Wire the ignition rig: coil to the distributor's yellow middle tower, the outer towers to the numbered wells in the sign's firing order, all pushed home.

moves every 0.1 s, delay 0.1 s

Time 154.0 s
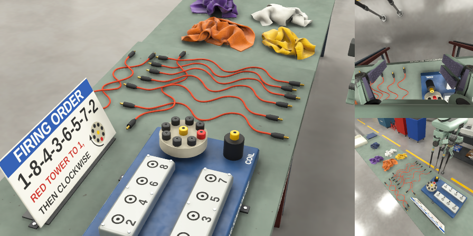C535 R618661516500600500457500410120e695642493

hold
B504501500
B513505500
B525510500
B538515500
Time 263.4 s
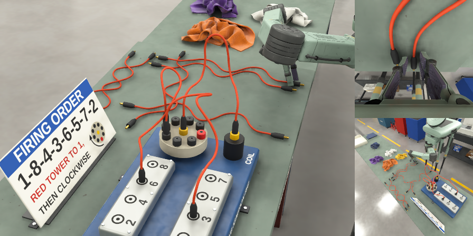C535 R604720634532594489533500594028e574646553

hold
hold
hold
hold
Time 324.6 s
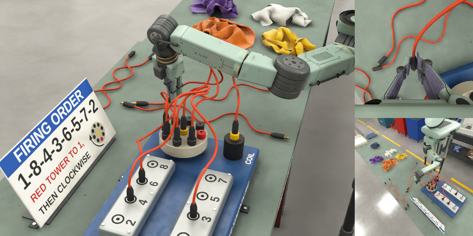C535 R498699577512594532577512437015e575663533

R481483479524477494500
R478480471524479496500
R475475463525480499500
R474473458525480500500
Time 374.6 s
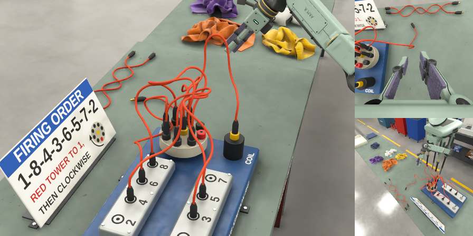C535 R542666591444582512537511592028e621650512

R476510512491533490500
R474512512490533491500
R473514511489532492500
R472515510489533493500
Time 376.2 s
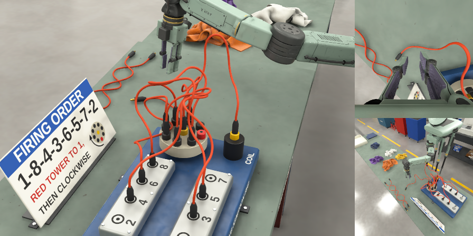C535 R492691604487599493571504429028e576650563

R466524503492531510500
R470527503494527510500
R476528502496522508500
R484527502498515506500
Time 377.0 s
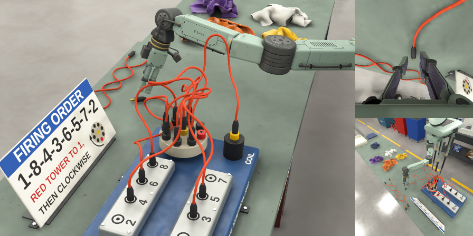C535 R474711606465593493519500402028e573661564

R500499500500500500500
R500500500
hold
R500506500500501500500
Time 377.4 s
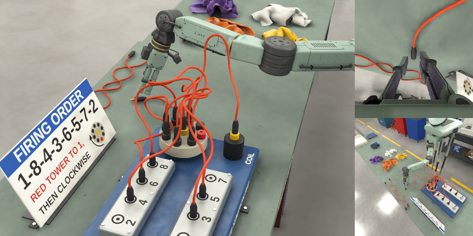C535 R474711606464593493519500402028e573661564

R499517500500502500500
R499524500
R499521500500501500500
R500512500
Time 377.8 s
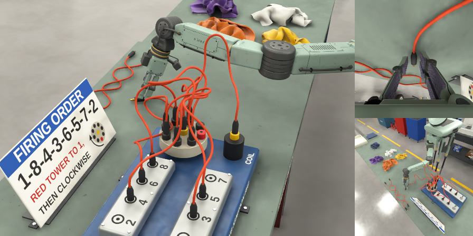C535 R474718606464593494517500401028e573663564

R501505500
R500501500
hold
R500500500500500500472
hold
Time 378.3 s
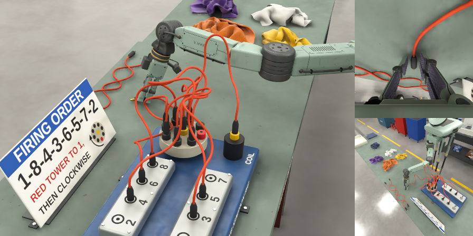C535 R474720606464593494517500401028e573665563

hold
hold
hold
hold
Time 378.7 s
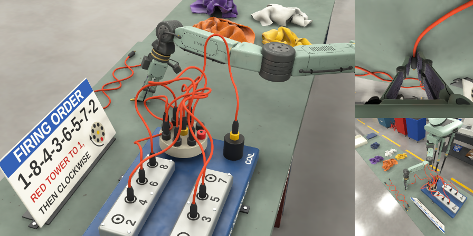C535 R474720606464593494516500401015e573665563

hold
hold
hold
hold
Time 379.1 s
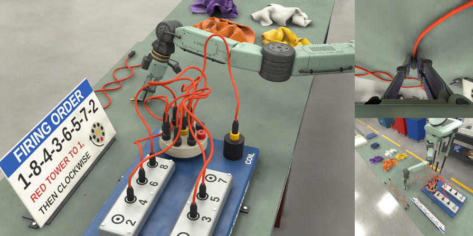C535 R474720606464593494517500401014e573665563

R500486500
R500472500
R500466499
R501471498500498499500
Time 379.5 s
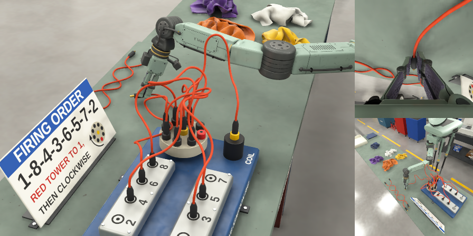C535 R474712606464593494516500401014e573661564

R503472491502493498500
R505469483505488496500
R508464471508481494500
R510460463511475492500
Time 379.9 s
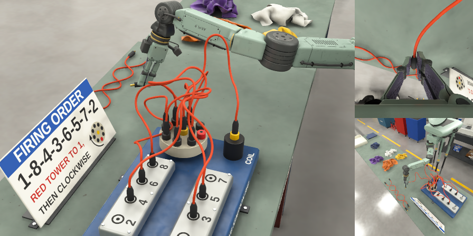C535 R475700601469595495529504404014e575654564

R512457457513472492500
R513456455514470493500
R513456454515469495500
R512457454516470497500
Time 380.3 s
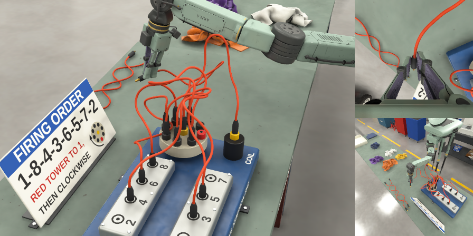C535 R480684586478598501561514422014e577648561

R512458454516471499500
R513459455516472500500
R514457454516472500500
R514458455517472501500
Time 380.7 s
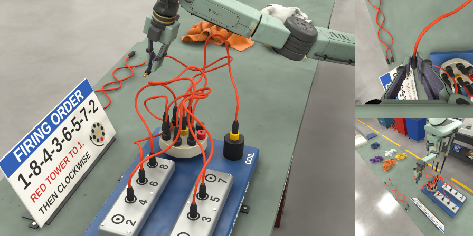C535 R485666567477596515587527459014e583642553

R514459457518474502500
R515460458518476503500
R516459458519477503500
R517460460520478503500
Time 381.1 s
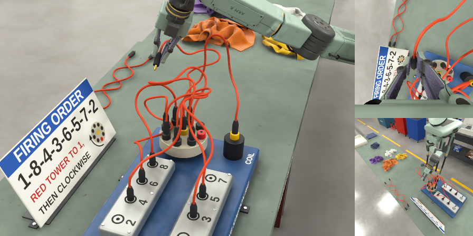C535 R491649548466590528594534503014e591636543

R518461462521479504500
R519463465522481505500
R522464463523482506500
R525467461523483507500
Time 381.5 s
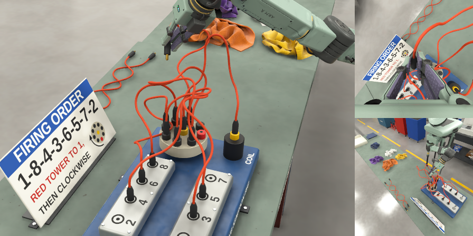C535 R500630530449575542583532545014e604634529

R529472457521483507500
R534477452519483506500
R538485450515484504500e540517468
R539494450511487501500
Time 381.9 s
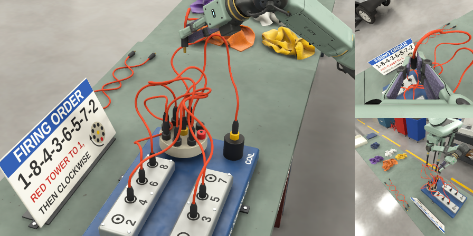C535 R511620514433558546568523570014e617639517

R539505450507490498500
R538515451505492496500
R535528455505494496500
R531540460506496498500
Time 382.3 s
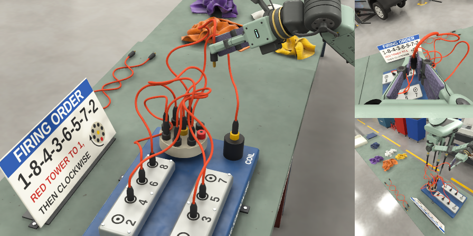C535 R529622491426553541555512583014e634646508

R523549469506499500500
R518556475505500501500
R513561481505501501500
R509563486505502502500
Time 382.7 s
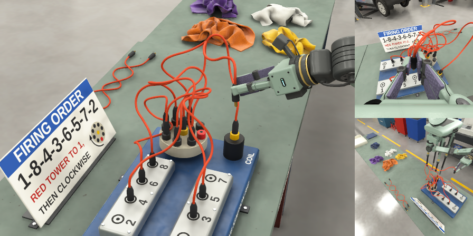C535 R538640479425550543553506585014e641659503

R505565489506503503500
R503563492505503503500
R501561494505503503500
R498557497505502503500
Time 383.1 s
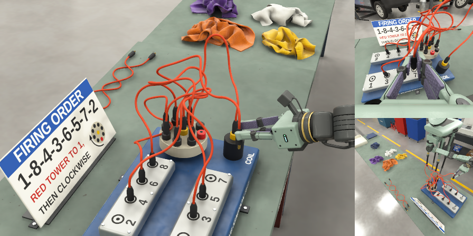C535 R541670474425543550556501583014e646683502

R492544502504501503500
R486534507503501503500
R478522514502501503500
R473515519502500502500
